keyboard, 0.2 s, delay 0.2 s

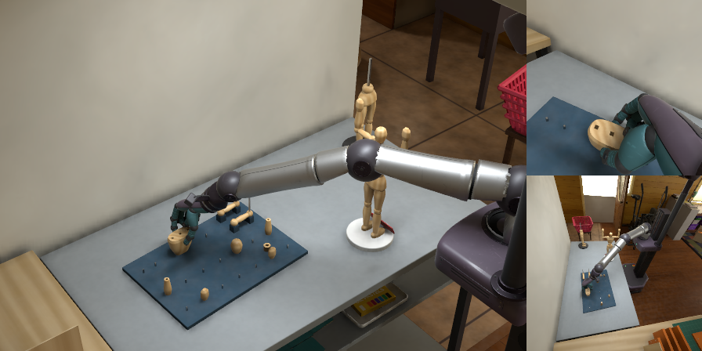R -214 1452 1627, -26 94 -22, -67 -1 74, 20, tips 15 22 124, 16 69 125, 7 44 72, -10 40 63, -21 40 58. Base. Camera 1517, 0 61 79, 100 0 0

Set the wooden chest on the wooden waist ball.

> d5 r23 w4 x15 thumb 0 1 0 middle 0 0 -2 ring 0 0 -3 little -1 0 -2
